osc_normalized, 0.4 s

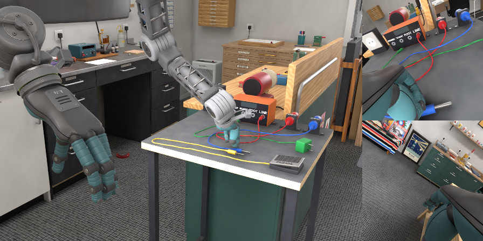R 359 -288 247, 0 0 -100, 100 0 0, 96, tips 15 -12 123, 21 106 124, 4 106 125, -13 107 122. L 253 454 0, 17 7 -98, 37 -93 0, 0, tips 20 -57 92, 20 -48 106, 7 -43 69, -10 -40 61. Base. Camera 760 -609 508, -54 78 -33, 82 58 1

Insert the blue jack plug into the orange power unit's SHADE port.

[0.000, 0.000, 0.000, 0.000, 0.000, 0.000, -1.00, 0.000, 0.000, 0.000, 0.000, 0.000, 0.000, 0.000, 0.000, 0.000, 0.000, 0.000, 0.000, 0.003, -0.003, 0.146, 0.000, 0.000, 0.000, 0.99, -0.023, 0.094, 0.070, -0.030, -0.103, 0.108, 0.001, -0.007, -0.003, 0.000, -0.007, 0.001, 0.000, 0.000, 0.000]
